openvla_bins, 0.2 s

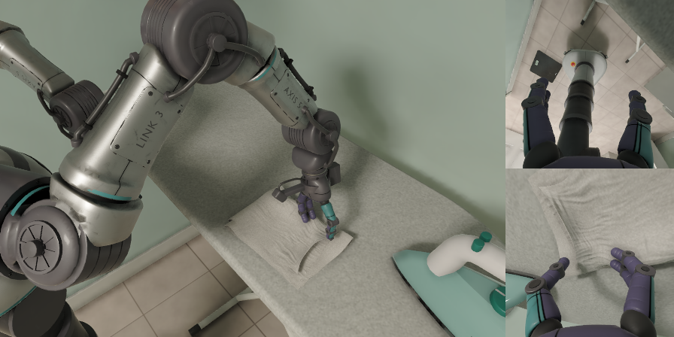R 106 90 636, 15 85 51, -46 -40 79, 45, tips 0 -28 96, 8 28 97, -8 28 97. L -248 36 703, 6 75 66, 94 19 -30, 83, tips 0 50 96, 8 -49 97, -8 -49 97. Camera 1404, -6 -75 -66

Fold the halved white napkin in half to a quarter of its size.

133 135 122 123 138 130 138 128 128 128 128 128 128 128 128 128 128 128 128 128 128 128 255 128 128 128 128 128 128 128 128 128
